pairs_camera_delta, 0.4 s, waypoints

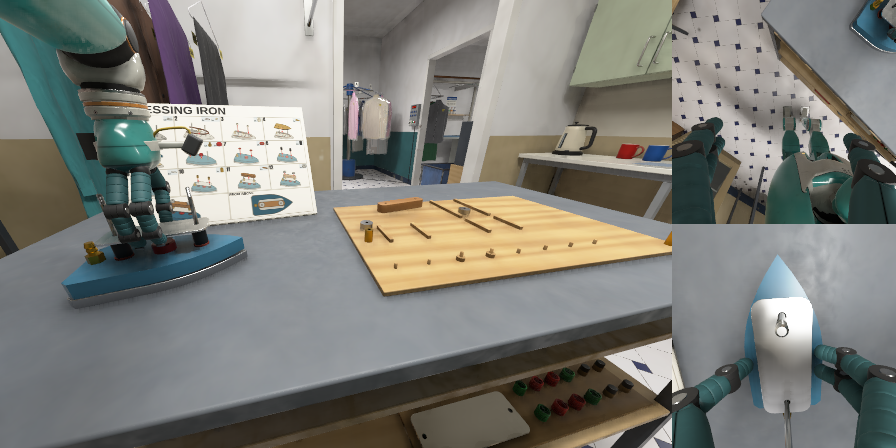R -264 7 333, 1 93 37, 37 34 -86, 64, tips 0 -41 140, 12 40 142, -12 40 142. L -277 -62 -103, 0 92 39, 62 -31 72, 126, tips 0 75 145, 12 -74 147, -12 -74 147. Base. Head -52 23. Camera 210, 0 -92 -39

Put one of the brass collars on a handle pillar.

R: position x=+0 y=-27 z=-11 grip=+1 thumb thumb_x=+0 thumb_y=+0 thumb_z=+0 index index_x=+0 index_y=+0 index_z=+1 middle middle_x=+0 middle_y=+0 middle_z=+0 | base forward=+0 left=+0 turn_left=+0.0 | head pan=+0.1 tilt=+0.0
